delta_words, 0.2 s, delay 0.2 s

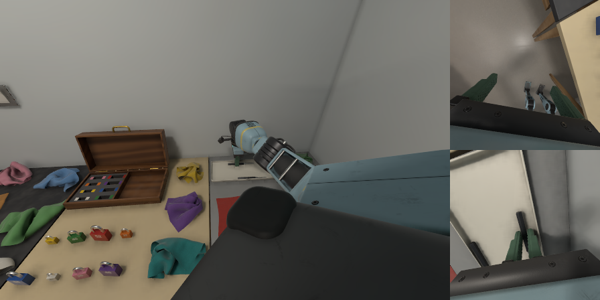R 63 565 702, 0 100 -1, -5 1 100, 12. L -533 470 -43, 0 100 0, 58 0 81, 110. Base. Head -54 34. Camera 1401, 0 57 82, 100 0 0

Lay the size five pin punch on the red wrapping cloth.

R up 4 tipaway 0 close 4 L right 0 B500500500 E500500
